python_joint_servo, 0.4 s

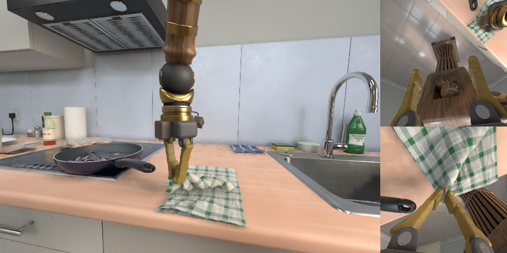R joints 146 -11 -11 116 28 -35 67, 417 -256 961, -1 0 -100, -100 7 1, 3. L joints 154 -2 61 77 -23 -88 59, 361 -48 1242, 0 1 -100, 0 -100 -1, 100. Torso joints 390. Camera 157 -61 1098, 74 -66 -9, -67 -75 1
right.servo_j([2.552, -0.199, -0.200, 2.024, 0.496, -0.604, 1.165])
right.gripper.move(0.003)
left.servo_j([2.687, -0.034, 1.064, 1.347, -0.396, -1.532, 1.036])
left.gripper.move(0.100)
torso.move(0.390)

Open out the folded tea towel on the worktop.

right.servo_j([2.470, -0.198, -0.148, 2.034, 0.536, -0.499, 1.168])
right.gripper.move(0.006)
